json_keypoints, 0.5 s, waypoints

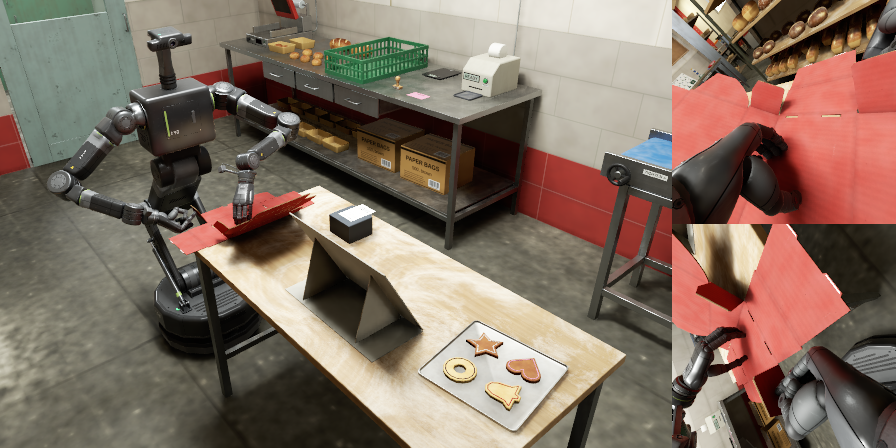R 358 -136 857, -6 99 13, 51 15 -85, 0, tips 21 44 80, 17 47 124, 6 43 74, -10 40 66, -22 39 60. L 487 1 837, 1 0 -100, -69 73 -1, 60, tips 14 -9 124, 21 -84 125, 4 -84 125, -12 -85 122, -26 -83 111. Base. Camera 2184 -840 1879, -69 52 -50, 62 78 -4
{"right": {"points": [365.2, -254.9, 841.4, 353.0, -137.7, 866.0, 363.1, -134.8, 849.0], "thumb": [20.8, 43.7, 80.4], "index": [17.4, 47.4, 124.4], "middle": [6.1, 43.3, 74.2], "ring": [-10.1, 39.9, 66.5], "little": [-22.3, 39.0, 59.6]}, "left": {"points": [485.9, 1.3, 956.9, 459.1, 29.9, 836.6, 514.0, -28.2, 837.2], "thumb": [13.5, -8.8, 123.8], "index": [21.4, -83.6, 125.2], "middle": [4.3, -83.9, 124.8], "ring": [-12.3, -84.7, 121.8], "little": [-26.3, -82.8, 110.8]}, "base": [0.0, 0.0, 0.000]}

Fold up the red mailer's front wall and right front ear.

{"right": {"points": [364.1, -202.3, 857.1, 351.7, -85.1, 881.8, 361.9, -82.2, 864.8], "thumb": [20.9, 43.7, 79.8], "index": [16.5, 48.9, 124.3], "middle": [6.3, 44.0, 73.8], "little": [-21.7, 38.3, 60.0]}, "left": {"points": [485.2, 2.4, 949.2, 458.0, 32.0, 829.3, 512.9, -26.0, 829.1], "thumb": [16.5, -9.8, 124.9], "index": [21.1, -84.2, 125.3], "middle": [3.7, -84.7, 125.5], "ring": [-12.3, -84.6, 121.8], "little": [-27.1, -86.6, 109.5]}, "base": [0.2, 0.0, 0.000]}
